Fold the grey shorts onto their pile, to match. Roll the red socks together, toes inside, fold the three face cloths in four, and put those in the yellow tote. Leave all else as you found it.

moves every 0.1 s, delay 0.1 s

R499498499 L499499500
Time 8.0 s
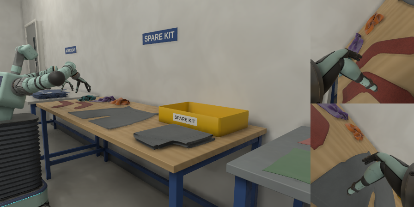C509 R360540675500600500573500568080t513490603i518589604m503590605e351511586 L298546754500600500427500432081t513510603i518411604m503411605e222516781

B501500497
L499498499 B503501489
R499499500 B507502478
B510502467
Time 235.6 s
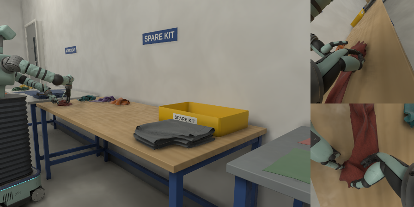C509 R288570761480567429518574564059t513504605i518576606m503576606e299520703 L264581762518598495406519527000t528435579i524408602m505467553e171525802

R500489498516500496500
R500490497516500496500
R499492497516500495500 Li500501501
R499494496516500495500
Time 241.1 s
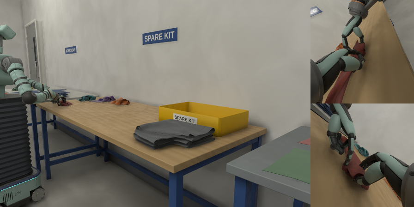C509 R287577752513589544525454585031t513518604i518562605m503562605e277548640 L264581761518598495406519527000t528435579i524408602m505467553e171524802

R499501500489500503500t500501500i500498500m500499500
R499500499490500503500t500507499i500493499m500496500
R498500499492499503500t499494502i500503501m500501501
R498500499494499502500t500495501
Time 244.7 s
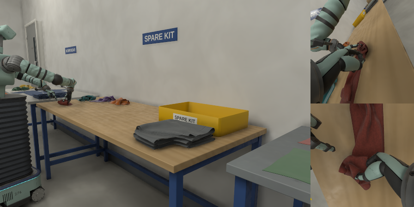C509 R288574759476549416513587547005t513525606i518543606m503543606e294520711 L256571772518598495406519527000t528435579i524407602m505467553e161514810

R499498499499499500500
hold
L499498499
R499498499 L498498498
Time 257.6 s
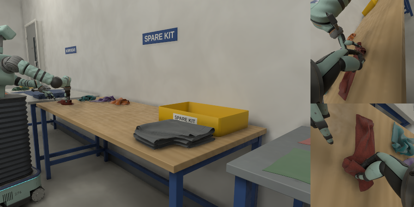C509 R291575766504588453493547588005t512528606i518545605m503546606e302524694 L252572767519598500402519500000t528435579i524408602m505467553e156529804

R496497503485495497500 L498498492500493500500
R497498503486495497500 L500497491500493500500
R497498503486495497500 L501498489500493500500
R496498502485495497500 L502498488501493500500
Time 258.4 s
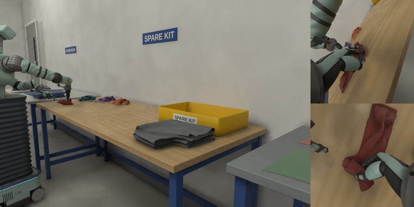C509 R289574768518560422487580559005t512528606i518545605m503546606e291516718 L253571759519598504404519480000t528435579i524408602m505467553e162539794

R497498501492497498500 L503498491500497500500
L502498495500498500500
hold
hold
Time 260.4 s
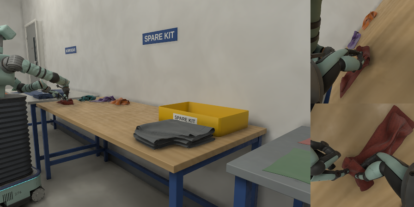C509 R289575772548547426474588540005t513528606i518545605m503546606e282517726 L272572761515598510418519446000t528435579i524408602m505467553e180543779

L496510505
L497510504
L497510502
Ri499489496 L498508501
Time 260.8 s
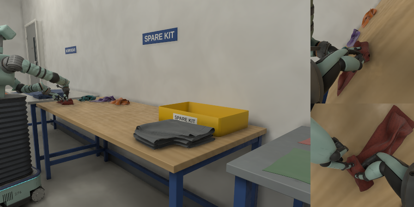C509 R289575772548547426474588540005t513528606i518546606m503546606e282517726 L270577764516598510418519447000t528435579i524407602m505467553e177544780

L498506501
L499503500500500500500
L499501500i499502501
Li499503501
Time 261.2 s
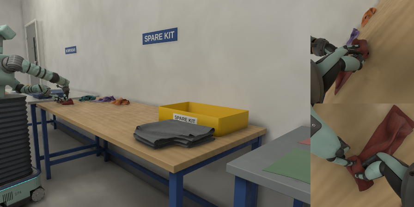C509 R289575772548547426474588540005t514529606i519548607m503546606e282517726 L270579764517598511418520447000t528435579i525406601m505467553e176545780

hold
Rt500517494 Li498504502
R499497499t499512496i499492497m500499498
R499496499t499501498i499501498m500506499
R499495500t498494499i499507499m500510500
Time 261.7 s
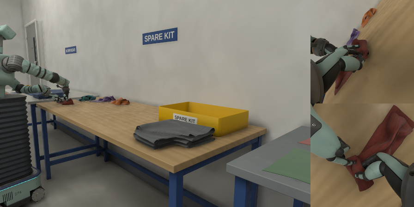C509 R289574772548547426474588540006t514529606i518549607m503547605e282517726 L270579764517598511418520447000t528435579i525407602m505467553e176545780

R499495500t498492499i499507499m500510500 Li499504501
R499495500t498492499i500506499
R500495501i500504499
R500496500t500499500m500501500
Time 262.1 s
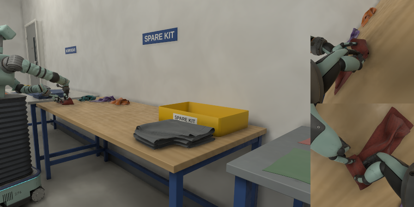C509 R289573773548547426474588540023t513522604i517557605m503557605e282516727 L270580764517598511418520447000t528435579i523409602m505467553e176545780

R499496500
Ri500501500
Rt500506499i500497500m500498500
Rt501510498i500494499m501496499 Li501501500
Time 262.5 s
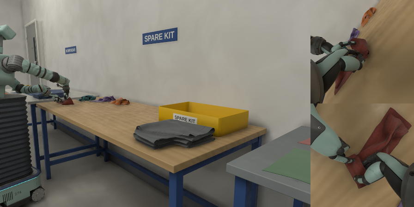C509 R289572773548547426474588540024t513521604i517559605m503557605e282515727 L270580764516598511418519447000t528435579i523409602m505467553e176545780

Rt501512497i500493499
Ri500494499m500496499 Li501500500
Rt500503500i500498500m500498500
Rt500499501m500499500
Rt500498501i500500501
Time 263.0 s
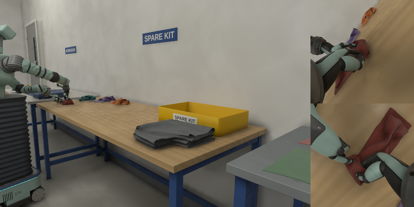C509 R289572773548547426474588540011t513530603i518554605m504553604e282515727 L270580764516598511418519447000t528435579i524408602m505467553e176545780

hold
Rt500498500
Li500500501
R498497500501500500500t500498501i500501500m500500501
R496494504504500502500t500491502i500507501m500508502
R495491508507500505500t500481501i500516500m500517501 Li499500500
R494487511511500507500t500479500i500518500m500519500
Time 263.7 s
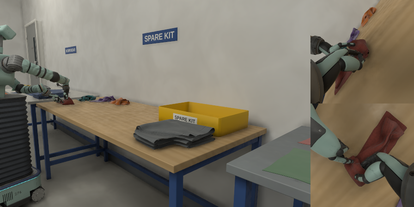C509 R288571775547551428472586543021t513523605i517558606m504557606e282515727 L270580764516598510418519447000t528435579i524408603m505467553e176545780

R495485511513500508500t500484499i500514499m500515499
R499486506514500509500 Li500500499
R501487501514500509500
R502487498514500509500 Li500501500
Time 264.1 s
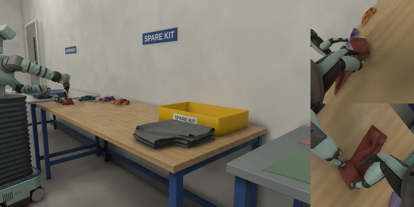C509 R287566779539570440462572559057t513505604i518574605m504574605e288514722 L270580764516598510418519447000t528435579i524407602m505467553e176545780

R503488498514500509500 Li500501500
R503489498513500509500e512510478
R502491497513500509500 Le502497503
R502494497514501509500 Li500501501
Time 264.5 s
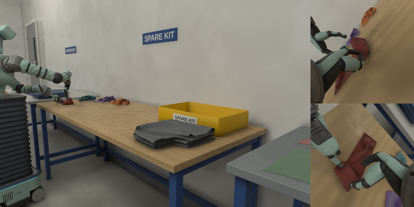C509 R288562779529585457453552572058t513504604i518575605m504575605e296517712 L270580764516598510418519447000t528435579i524407601m505467553e176545780

R502495497514501510500
R502497495513500509500 Li501502501
R503498494513500509500
R504498494514500509500
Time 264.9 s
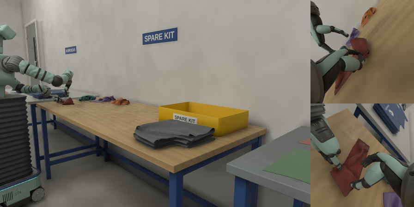C509 R289561779517595474448532580058t513504604i518575605m504575605e299522701 L270580764516598511418519447000t528435579i524407602m505467553e176544781

R504498494514500509500 Li500501500
R504498493514500509500
R504498493514500509500
R505499492514500509500
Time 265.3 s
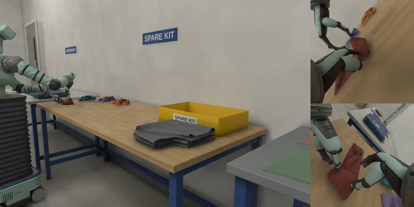C509 R291561776502600497446503584058t513504604i518575605m504575605e300529690 L270580764516598510418519447000t528435579i524408602m505467553e176544781

R506499492514500509500
R506499492513500509500
R506499492512500508500
R505500493510500506500
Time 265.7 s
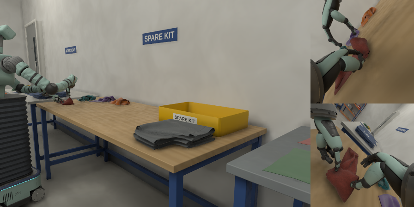C509 R293561774490598516446481582058t513504604i518575605m504575605e297536680 L270580764516598510418519447000t528435579i524408602m505467553e176544781

R503500495507500504500 L499499500
R500499498 Li499501501
hold
hold
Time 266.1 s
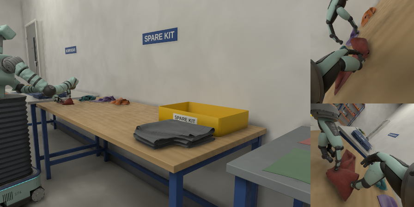C509 R295561772483595526448469580058t513504604i518575605m504575605e295539676 L270580764516598511418519447000t528435579i524408602m505467553e176544781

hold
Li500501500
hold
R498498500
hold
Li501501500
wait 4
R499500496502502501500 Li500501501
R499502491504504502500
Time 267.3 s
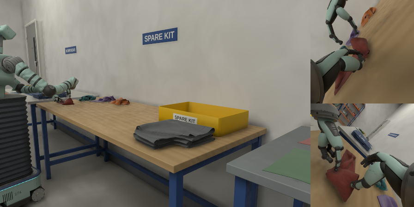C509 R294561772483595526448469580058t513504604i518575605m504575605e295539676 L270580764516598511418519447000t528435579i524408602m505467553e176544781

R499506487505505503500
R499508487507506504500e483517483
R500510491508505504500
R499510495509503505500
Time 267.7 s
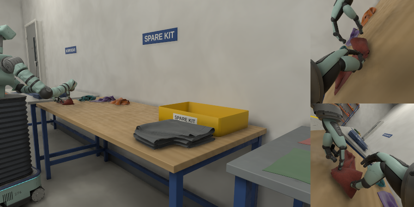C509 R295563769482593533454462581058t513504604i518575605m504575605e290544668 L270580764516598511418519447000t528435579i524408602m505467553e176544781

R499510498510502505500
R499510499511501505500
R499510500511500505500
R498510501511500505500
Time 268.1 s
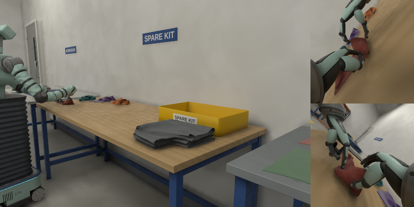C509 R295568767476585547461448576058t513504604i518575605m504575605e282551666 L270580764516598510418519447000t528435579i524408602m505467553e176544781

R498508501509500504500
R498505501506500503500
R498502501503500502500 Li499501500
hold
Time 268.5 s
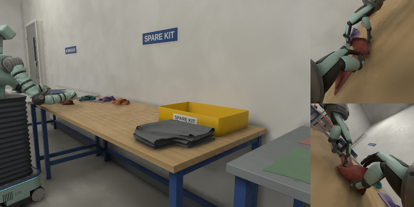C509 R294572768470575559466434567058t513504604i518575605m504575605e277555668 L270580764516598511418519447000t528435579i524408602m505467553e176544781

hold
hold
R499500500498500498500t500507500i500494500m500495500 Li500501500
R498501501495500497500
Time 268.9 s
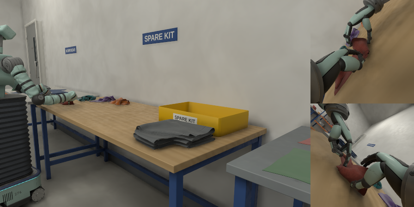C509 R294573768470574560466433566058t513504604i518575605m504575605e276555668 L270580764516598511418519447000t528435579i524408602m505467553e176544781

R497502503492500496500i500494500m500495500
R497503504490500495500t500501500i500499500m499500500 Li501501500
R497503504490500495500t500505500i500497500m500499500
R497503504490500495500t500510500i500494500m500497500
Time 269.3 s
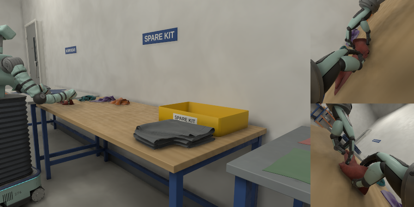C509 R294575769475583550462444574046t513510604i517569605m503570605e279553669 L270580764516598511418519447000t528435579i524408601m505467553e176544781

R497502503489500494500t500513499i500492500m500495500
R497501503489500494500t500512498i500492499m500494499
R497501503489500495500t500506499m500495499 Li500500501
R497501502490500495500t500502500i500497500m500496500
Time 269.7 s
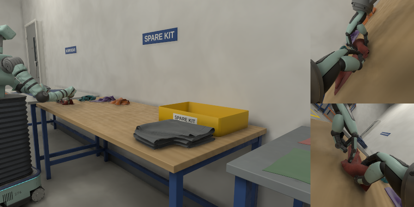C509 R293577770482592535458460582028t513523603i517561605m503565605e284550670 L270580764516598511418519447000t528435579i524408601m505467553e176544781

R497500502492500496500t500499500i500499500
R498499501494500497500t500499501
R499500500497500498500 Li500501500
R499499500499500499500t500499500
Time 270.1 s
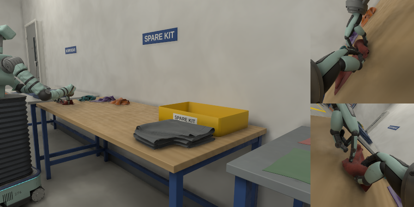C509 R293577771487596526457471585027t513521604i517560605m503563605e287547672 L270580764516598511418519447000t528435579i524408602m505467553e176544781

Rm500499500
Ri500500501
Rt501502500i500499500
Rt501506500i500496500m500498500 L498497500
R498499501499500500500t501510498i500493499m500496499 L498495499
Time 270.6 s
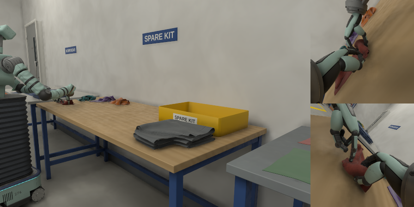C509 R293578771488596525457472586028t513520604i517560605m503562605e288547672 L270580764516598511418519447000t528435579i524408602m505467553e176544781

R498498501499500499500t501511498i500493499m500496499 L497494498
R498498501498500499500t501510498i500493499m500496499 L496492497
R498498501497500499500m500496500 L494491497
R498497502497499498500i500494499 L493491496
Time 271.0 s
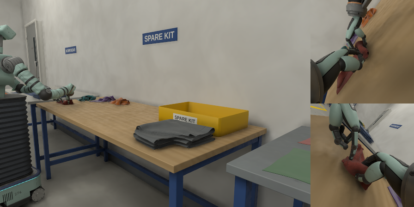C509 R293577771488597522456475586016t513528603i517555605m503558604e288546673 L269577763516598510418519447000t528435579i524408602m505467553e176544781

R497497503494499496500t500507498m500496499 L491491495
R497497503490498494500i500494498 L490491493
R497497503488498494500i500494498m500497499 L489492492i500499500
R497497504487498494500 L490492493
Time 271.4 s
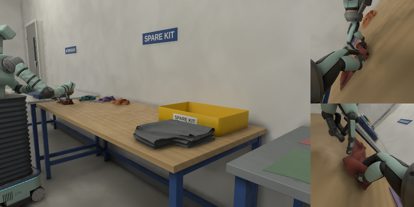C509 R292577772495599511453488587014t513528603i518554604m503556604e291543677 L265574761516598510418519447000t528435579i524408602m505467553e174546780

R497496504487497493500 L493493494500498500500
R497496503487497492500 L497494495500496500500
R497496503487497491500t500508498 L500495495500495500500
R497496503487496491500 L502496494500494500500e509502490
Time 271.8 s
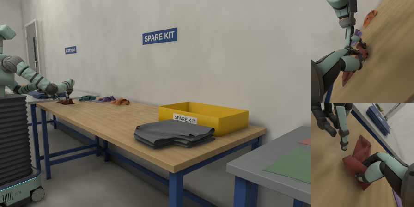C509 R292576773506599491450510586013t513528603i518553604m503555604e295537685 L263572758516598511420519443000t528435579i524407602m505467553e173548777

R497496503487496492500m500498500 L504496493500494500500
R497496503487496492500i500495499 L504496492500495500500
R497496503487496492500i500494499m500497500 L504496492500495500500
R496497503487496491500 L504496493500494500500
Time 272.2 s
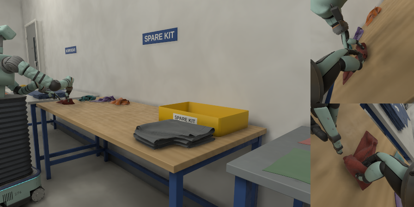C509 R291575774519594473447533578012t513529603i518553604m503555604e297531695 L265571755514598512425519437000t528435579i524407602m505467553e177549772

R496497503488496491500t500508498 L503497495501495500500e508498492
R496497503488496491500t500509497m500497499 L502497496501497500500e508496498
R496497503488496491500i499494498 L502497497500498500500e506495502
R496498503488496490500 L502497498e506495504
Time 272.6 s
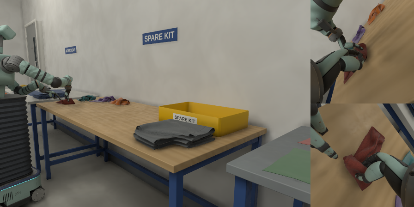C509 R291574774531586459449551569012t513529604i518552604m503554605e295525705 L267570753513598513429519432000t528435579i524407602m505467553e181549768

R496498503488497489500 L502497499e504495504
R496498503488497490500 L501498499e503497502
R496498503488496490500i500494499 L502497499e504496503
R495498502488496490500 L502497500e505494506
